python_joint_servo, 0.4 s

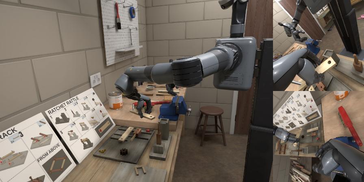R joints 47 65 -64 116 -70 46 -114, 367 31 210, -60 74 -29, 64 23 -73, 23, tips 17 27 123, 25 67 125, 6 67 124, -14 67 121. L joints 24 87 -33 110 126 -75 -86, 430 307 140, -1 -6 -100, 25 96 -6, 26, tips 16 -25 123, 25 -67 125, 6 -67 124, -13 -42 56. Torso joints 767. Base. Camera -35 1103 538, 52 -81 -28, -85 -53 -5
right.servo_j([0.820, 1.143, -1.108, 2.017, -1.220, 0.805, -1.987])
right.gripper.move(0.023)
right.move_thumb(0.017, 0.027, 0.123)
right.move_index(0.025, 0.067, 0.125)
right.move_middle(0.006, 0.067, 0.124)
right.move_ring(-0.014, 0.067, 0.121)
left.servo_j([0.419, 1.520, -0.568, 1.915, 2.208, -1.302, -1.493])
left.gripper.move(0.026)
left.move_thumb(0.016, -0.025, 0.123)
left.move_index(0.025, -0.067, 0.125)
left.move_middle(0.006, -0.067, 0.124)
left.move_ring(-0.013, -0.042, 0.056)
torso.move(0.767)
base.move(0.000, 0.000, 0.000)

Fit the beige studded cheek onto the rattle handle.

right.gripper.move(0.024)
right.move_thumb(0.017, 0.028, 0.123)
right.move_ring(-0.015, 0.068, 0.121)
left.servo_j([0.463, 1.504, -0.568, 2.014, 2.176, -1.657, -1.809])
left.gripper.move(0.011)
left.move_thumb(0.021, -0.056, 0.112)
left.move_index(0.024, -0.050, 0.120)
left.move_middle(0.006, -0.052, 0.118)
